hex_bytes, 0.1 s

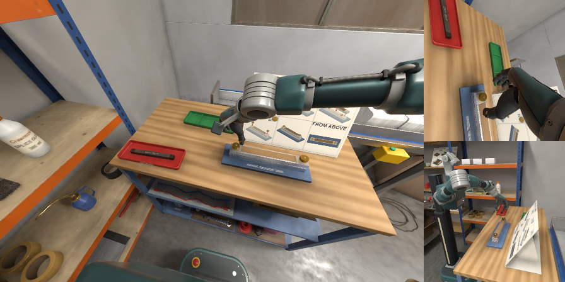R 75 358 346, 23 97 5, -53 8 84, 70, tips 15 4 124, 21 90 125, 4 89 126, -12 90 122, -28 91 109. Base. Camera 519, 0 75 66, 100 0 0

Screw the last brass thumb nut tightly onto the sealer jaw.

8447FE7937B36FA64346E800800800800800800800800800800800800800800800800800800
